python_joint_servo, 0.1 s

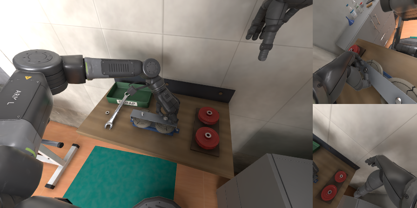R joints 115 36 -74 99 -99 101 -120, 473 -159 1264, 0 0 -100, 100 0 0, 96, tips 15 -12 123, 21 106 124, 4 106 125, -13 107 122, -28 104 102. L joints 93 32 -105 88 129 -63 -77, 427 52 946, 1 0 -100, 48 88 1, 15, tips 18 -26 107, 17 -68 108, 6 -44 74, -10 -40 66, -22 -39 59. Torso joints 322. Base. Head 14 46. Camera 81 -1 1415, 66 18 -73, 24 -97 -2
right.servo_j([2.016, 0.637, -1.283, 1.730, -1.735, 1.757, -2.098])
right.gripper.move(0.096)
right.move_thumb(0.015, -0.012, 0.123)
right.move_index(0.021, 0.106, 0.124)
right.move_middle(0.004, 0.106, 0.125)
right.move_ring(-0.013, 0.107, 0.122)
right.move_little(-0.028, 0.104, 0.102)
left.servo_j([1.628, 0.567, -1.824, 1.539, 2.258, -1.096, -1.340])
left.gripper.move(0.015)
left.move_thumb(0.018, -0.026, 0.107)
left.move_index(0.017, -0.068, 0.108)
left.move_middle(0.006, -0.044, 0.074)
left.move_ring(-0.010, -0.040, 0.066)
left.move_little(-0.022, -0.039, 0.059)
torso.move(0.322)
base.move(0.000, 0.000, 0.000)
head.move(0.245, 0.802)

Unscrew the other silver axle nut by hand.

right.servo_j([2.017, 0.637, -1.283, 1.730, -1.733, 1.758, -2.098])
left.servo_j([1.601, 0.393, -1.790, 1.323, 2.277, -1.472, -1.810])
left.move_thumb(0.018, -0.025, 0.107)
left.move_index(0.017, -0.069, 0.107)
left.move_middle(0.006, -0.043, 0.074)
left.move_ring(-0.010, -0.040, 0.065)
left.move_little(-0.021, -0.039, 0.058)
